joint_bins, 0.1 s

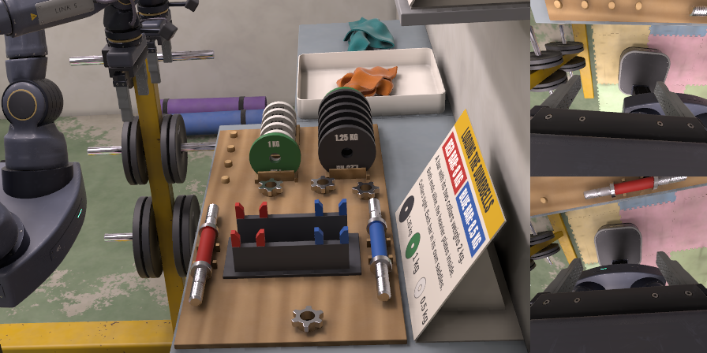R joints -44 20 -4 84 -14 90 42, 373 -26 1178, 0 0 -100, 0 -100 0, 110. L joints -1 -3 4 103 -20 82 8, 347 278 1124, 0 0 -100, 0 -100 0, 110. Torso joints 518. Base. Camera 857 -1504 1853, -14 86 -49, 99 12 -7

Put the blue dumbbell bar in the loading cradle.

128 128 128 128 128 128 128 255 128 128 128 128 128 128 128 255 128 140 118 129
